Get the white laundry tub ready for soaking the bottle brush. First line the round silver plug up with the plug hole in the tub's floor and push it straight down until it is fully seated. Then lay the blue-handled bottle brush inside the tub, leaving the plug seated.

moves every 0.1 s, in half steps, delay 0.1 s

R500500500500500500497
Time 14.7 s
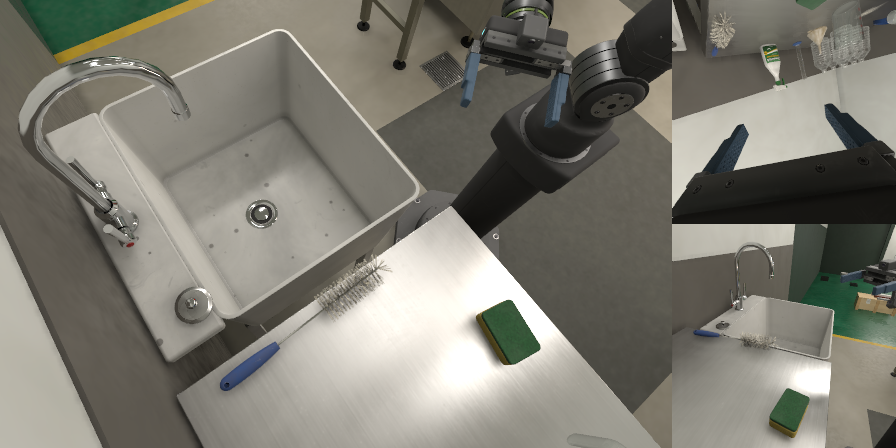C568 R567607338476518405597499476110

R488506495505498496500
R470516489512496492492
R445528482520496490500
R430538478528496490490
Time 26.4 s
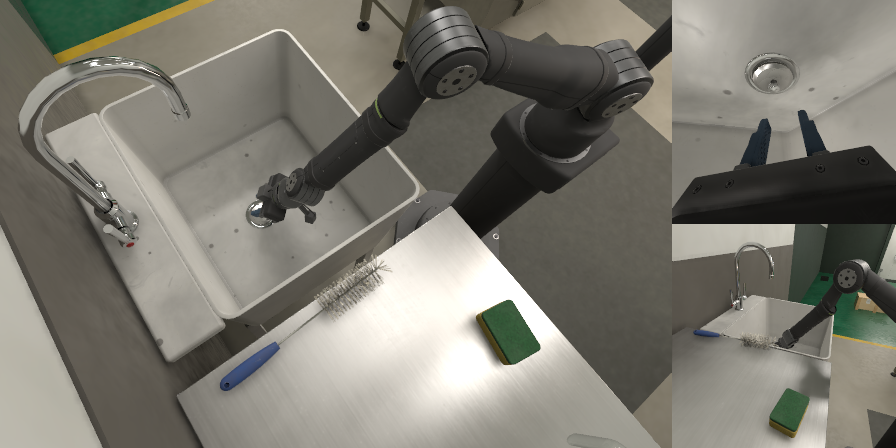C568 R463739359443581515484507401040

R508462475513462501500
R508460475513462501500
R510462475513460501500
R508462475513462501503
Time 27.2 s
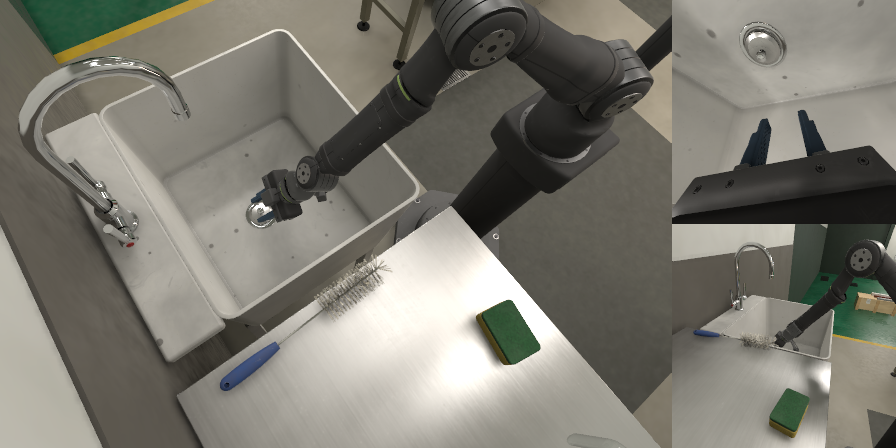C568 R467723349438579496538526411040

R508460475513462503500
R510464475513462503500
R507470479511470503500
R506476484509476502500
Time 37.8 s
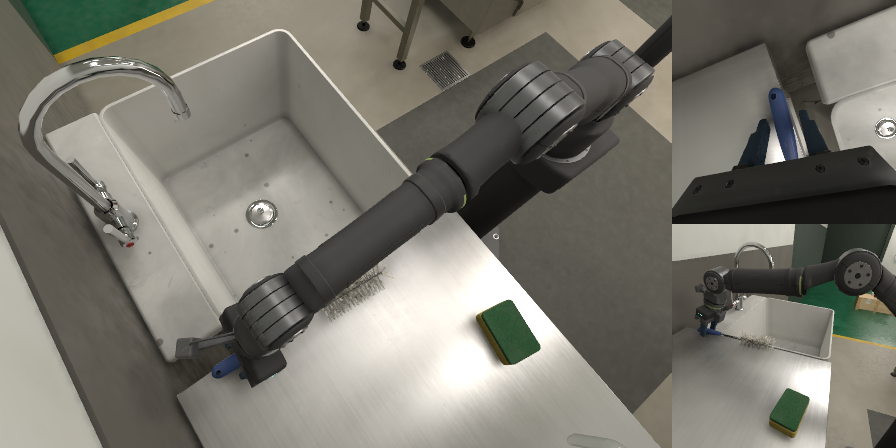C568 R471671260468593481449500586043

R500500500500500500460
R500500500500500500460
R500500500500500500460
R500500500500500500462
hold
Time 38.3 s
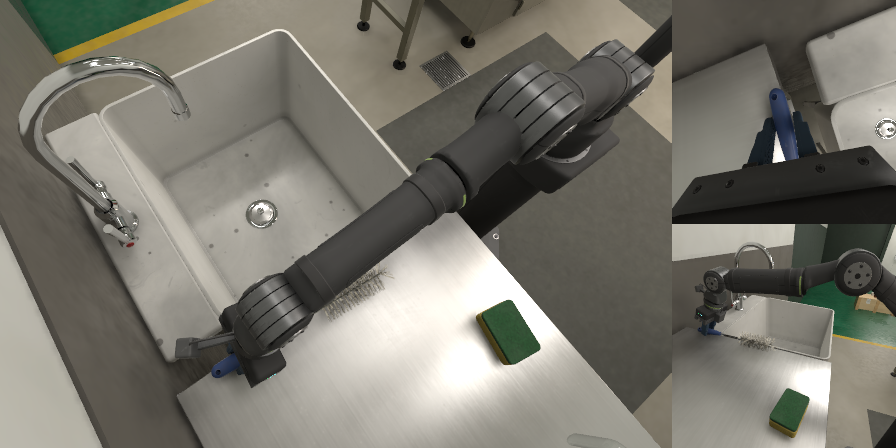C568 R471671260468593481449500586024

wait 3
R501472502
R498444507498500501500
R490426532495504505500
R484432562494506510500
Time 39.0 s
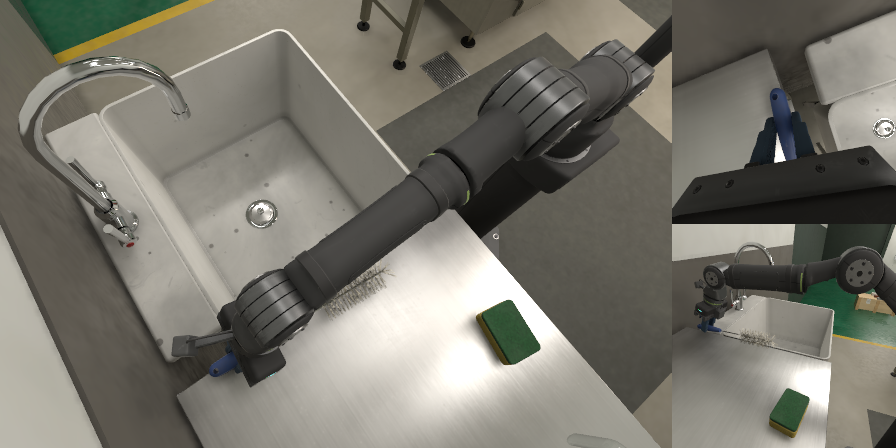C568 R471666260467592480449501586023

R479452591495506512500
R480482607498504509500
R480506617499504504500
R484518616499504502500
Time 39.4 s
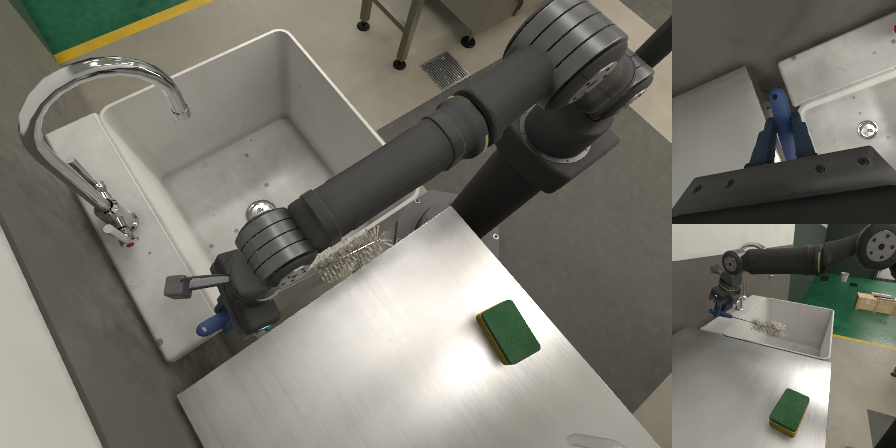C568 R467656277460589478452500588023

R485530614
R487536611501502502500
R485552606502504501500
R487566597502506499500
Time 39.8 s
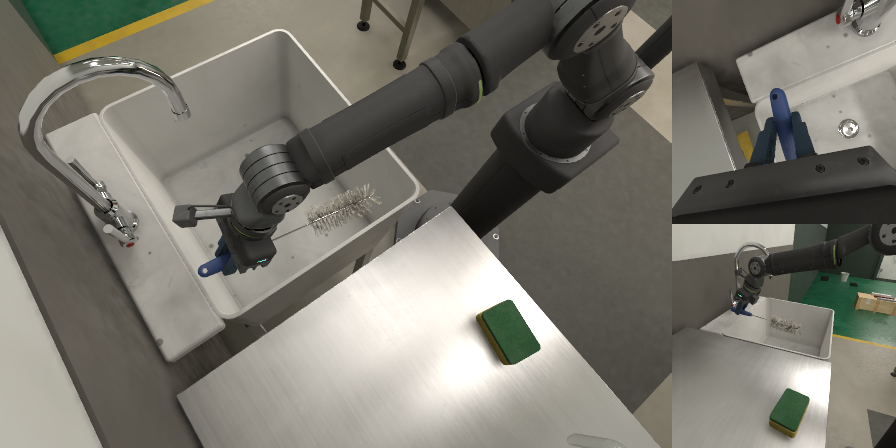C568 R464661300458588478454500589023

R490584584503508497500
R491592575503510495500
R493602558503510495500
R493608550503508495500
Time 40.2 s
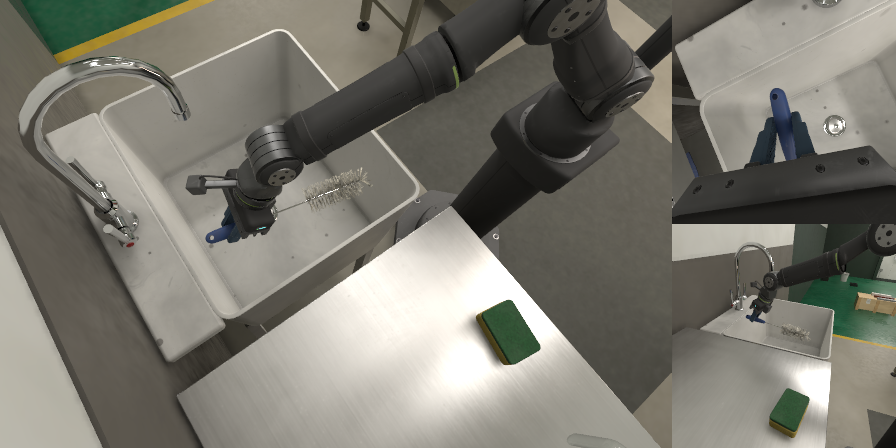C568 R461678318458589482459499591023

R495610536503508495500
R496614532502510493500
R497616526502510493500
R497616526500508494500
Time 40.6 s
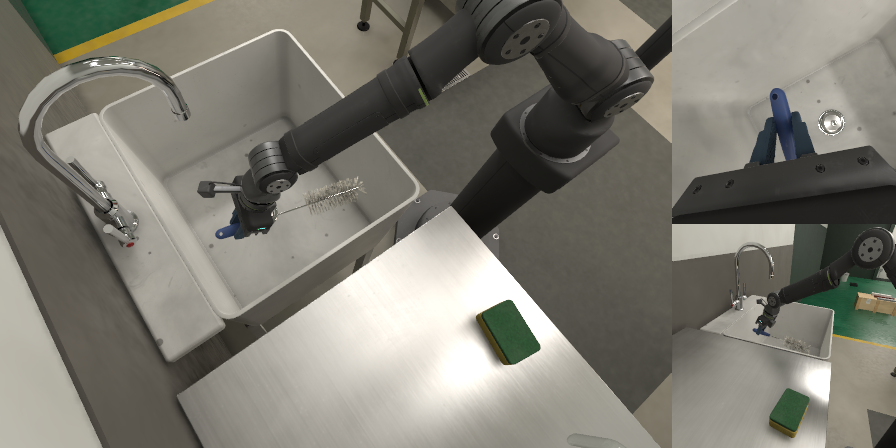C568 R460701327461591486465499594023

R498614523501508496500
R496616522501508496500
R496620518501506498500
R498616515501506498500
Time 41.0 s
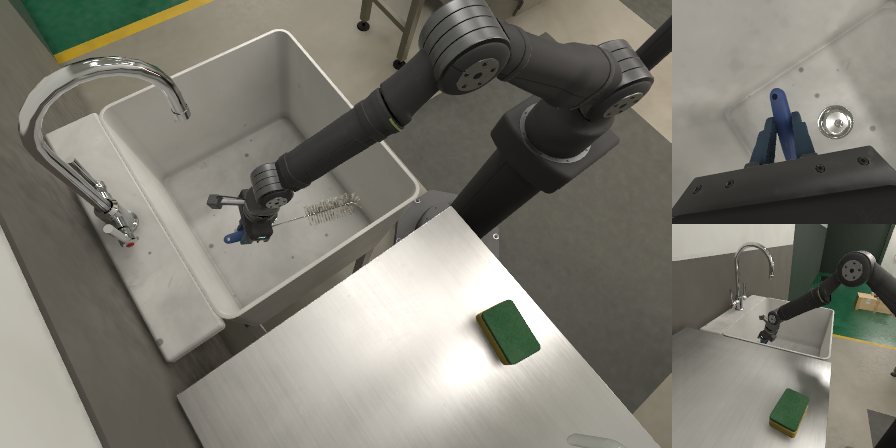C568 R459725332464593489471500596023

R502606508
R501594502
R500574500
R500552500
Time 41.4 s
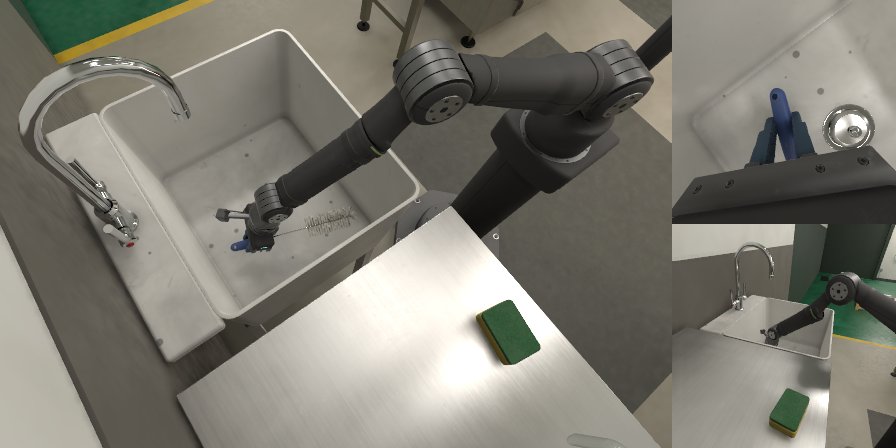C568 R459748334465593490473500596023

R500540500
R500534500
R500520500
hold
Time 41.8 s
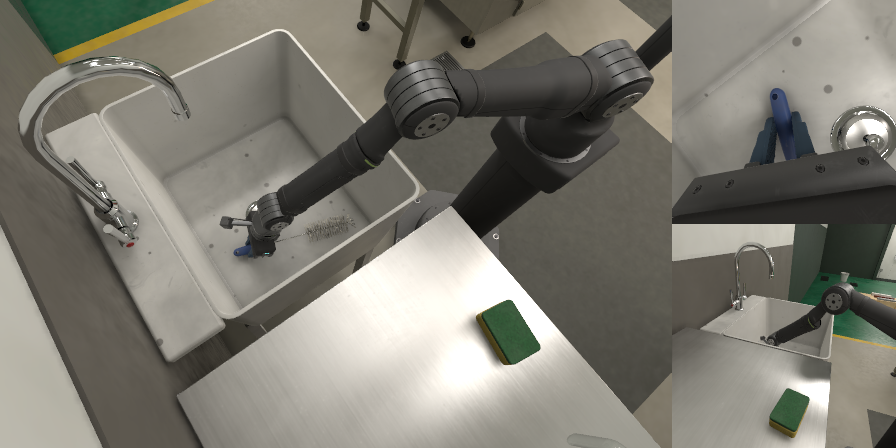C568 R459757334464593490473500596023

hold
R500500500498500501527
hold
hold
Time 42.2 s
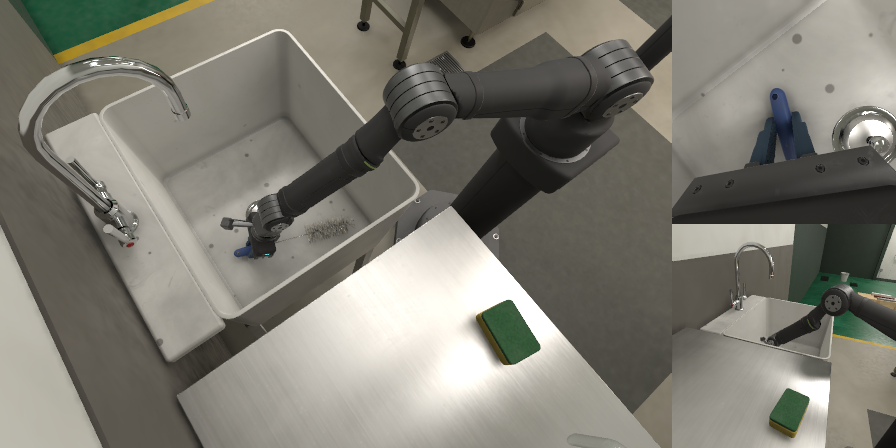C568 R459758334464593490473500596023

hold
hold
hold
R500496500500500500505
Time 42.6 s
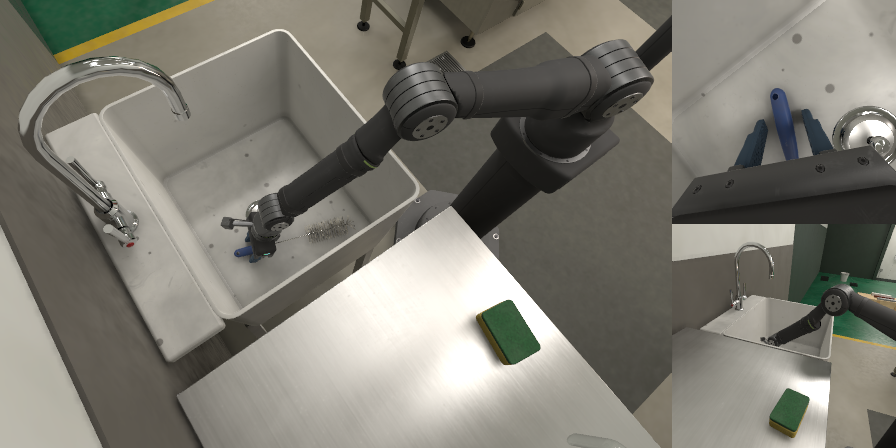C568 R459758334464593490473500596050

R500474500
R500446500500500500508
R500418500
R500398500501500502509
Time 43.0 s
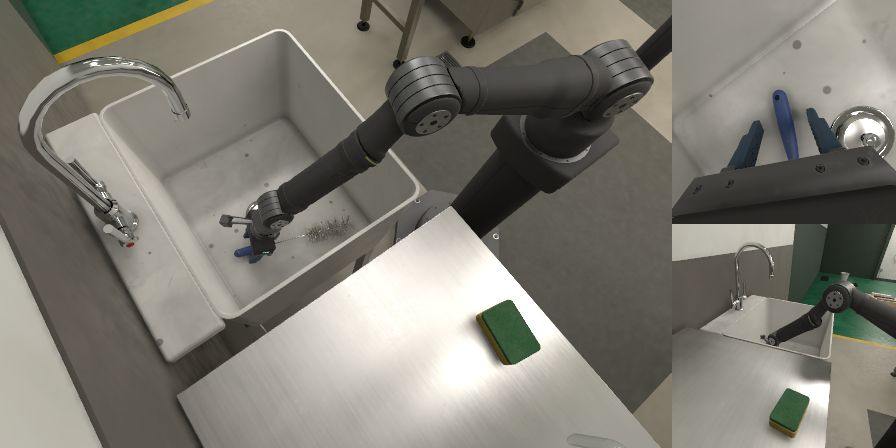C568 R459753334464593489473500596063

R500390500499500504500
R500390500500500506509
R498388501498500507500
R498388499498500507509
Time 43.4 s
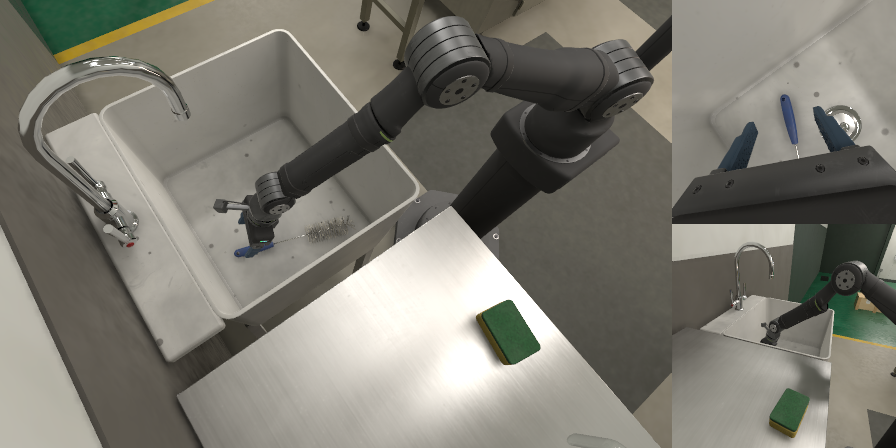C568 R459731334461591489473500596081

R496388499498500509500
R498388499498500509508
R498390499496500509500
R496388499497500511508
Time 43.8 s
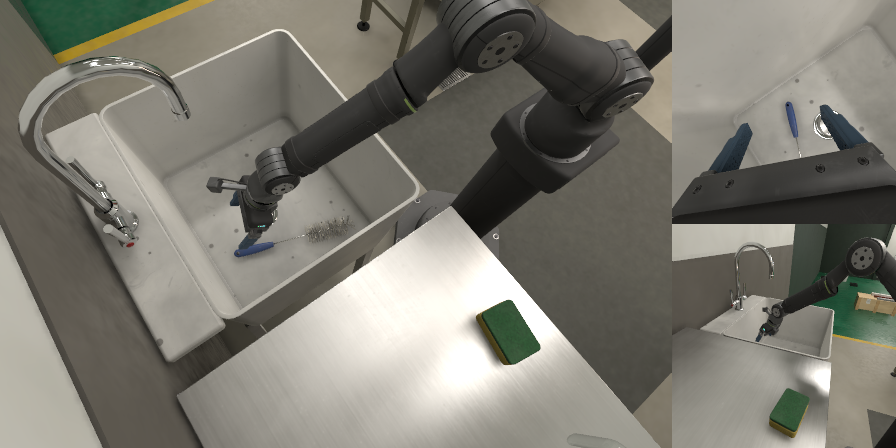C568 R458708334456589488473500596098

R496390499497500511500
R498402499497500511504
R498420499496500509500
R498446501498500507500
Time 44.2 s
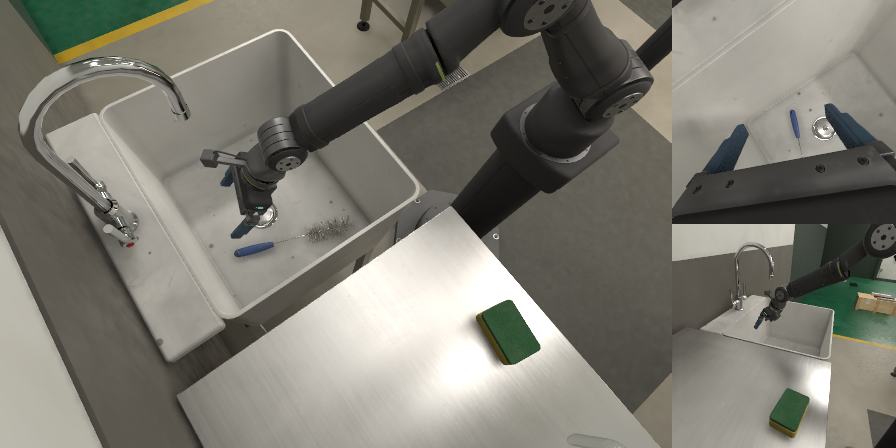C568 R458685334448584485473500596110

R498470501
hold
hold
hold
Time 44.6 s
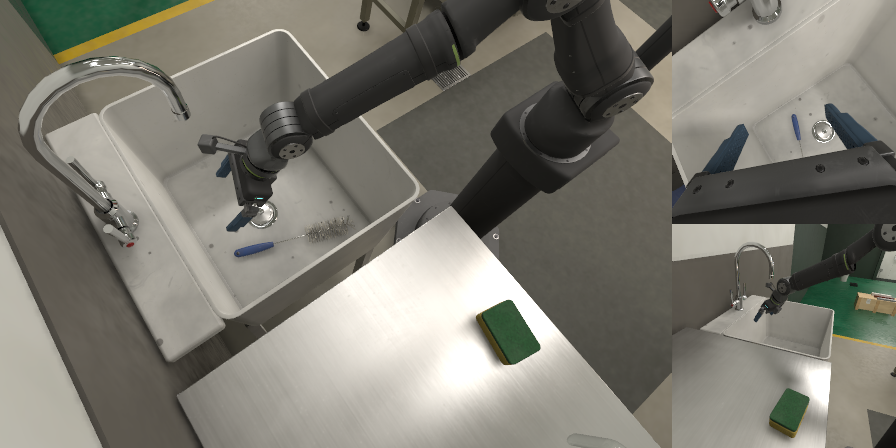C568 R457677334446583484473501596110

hold
hold
hold
hold
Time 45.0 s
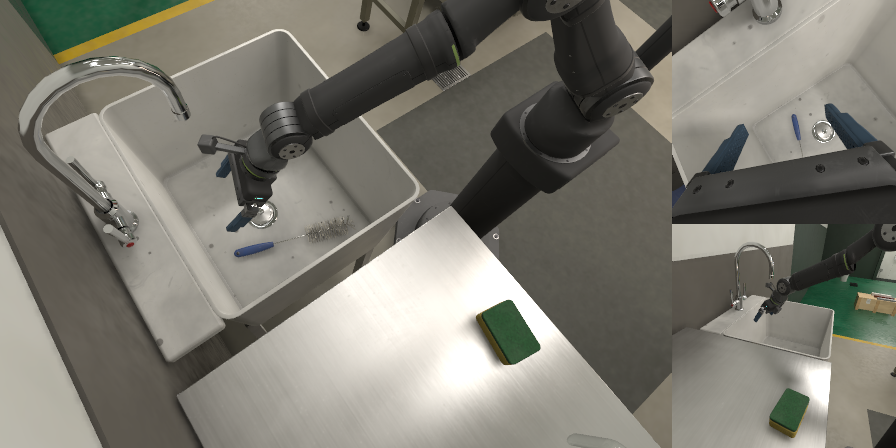C568 R457677334446583484473501596110

hold
hold
hold
hold
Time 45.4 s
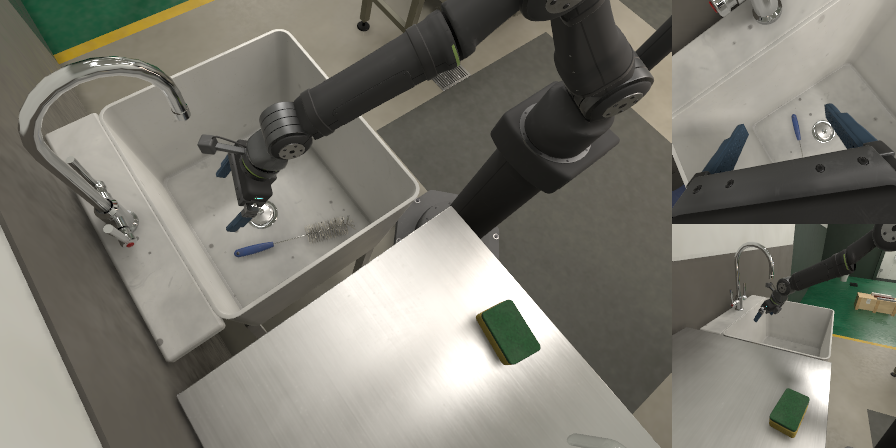C568 R457677334446583484473501596110

done
